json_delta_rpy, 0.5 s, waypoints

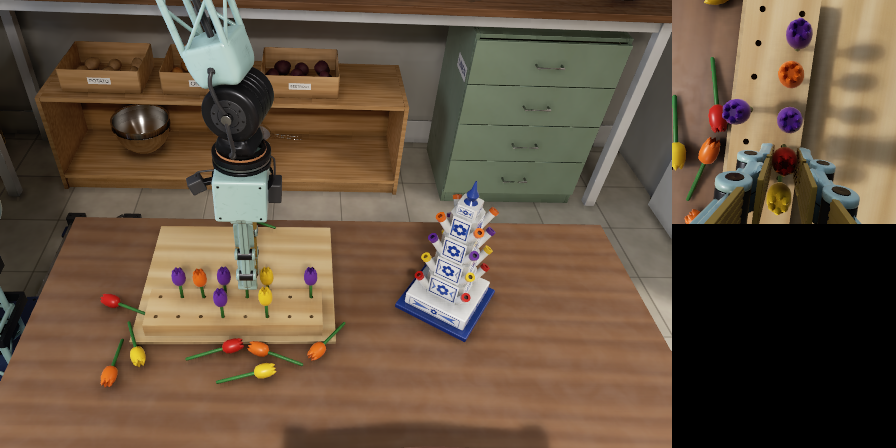R 715 -272 103, -1 -3 -100, 2 100 -3, 23. Base. Camera 792 -1002 870, 8 74 -66, 100 -6 5

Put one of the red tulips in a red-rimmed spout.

{"arm": {"position": {"x": 12.3, "y": 8.5, "z": 103.8}, "rotation": {"roll": -0.9, "pitch": -1.1, "yaw": 3.0}, "grip": 0.10}, "base": {"forward": 0.1, "left": 0.0, "turn_left": 0.0}}
